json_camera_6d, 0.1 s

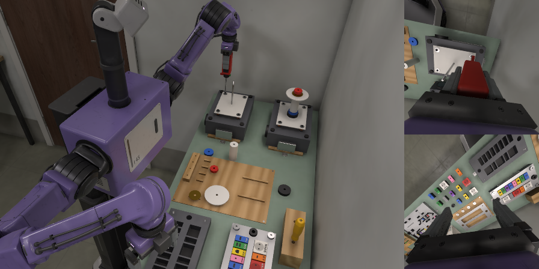R -108 278 768, -1 75 67, 68 -48 55, 94. L 119 -338 1601, -2 75 66, 28 -63 72, 46. Base. Camera 1092, 1 -75 -66
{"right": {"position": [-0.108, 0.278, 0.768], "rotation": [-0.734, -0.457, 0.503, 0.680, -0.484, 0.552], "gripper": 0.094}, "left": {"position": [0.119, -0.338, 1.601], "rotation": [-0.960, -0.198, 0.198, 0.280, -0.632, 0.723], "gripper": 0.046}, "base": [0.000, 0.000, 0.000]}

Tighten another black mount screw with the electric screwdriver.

{"right": {"position": [-0.109, 0.278, 0.768], "rotation": [-0.734, -0.457, 0.503, 0.680, -0.484, 0.551], "gripper": 0.094}, "left": {"position": [0.119, -0.332, 1.605], "rotation": [-0.960, -0.197, 0.198, 0.279, -0.632, 0.723], "gripper": 0.036}, "base": [0.000, 0.000, 0.000]}
